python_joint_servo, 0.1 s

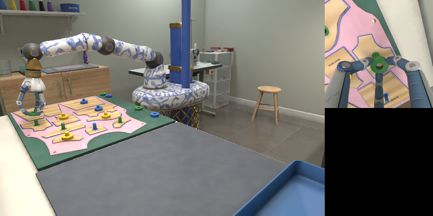R joints -5 66 -11 32 11 72 59, 751 21 81, 17 0 -99, 49 -87 8, 35, tips 0 -24 146, 23 14 146, -22 14 146. Torso joints 478. Base. Camera 910 1082 386, -61 -73 -32, -76 65 -3
arm.servo_j([-0.083, 1.160, -0.190, 0.564, 0.184, 1.255, 1.025])
arm.gripper.move(0.035)
arm.move_thumb(0.000, -0.024, 0.146)
arm.move_index(0.023, 0.014, 0.146)
arm.move_middle(-0.022, 0.014, 0.146)
torso.move(0.478)
base.move(0.000, 0.000, 0.000)

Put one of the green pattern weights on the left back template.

arm.servo_j([-0.091, 1.148, -0.191, 0.605, 0.184, 1.226, 1.025])
arm.gripper.move(0.020)
arm.move_thumb(0.000, -0.010, 0.141)
arm.move_index(0.008, 0.005, 0.139)
arm.move_middle(-0.005, 0.003, 0.138)
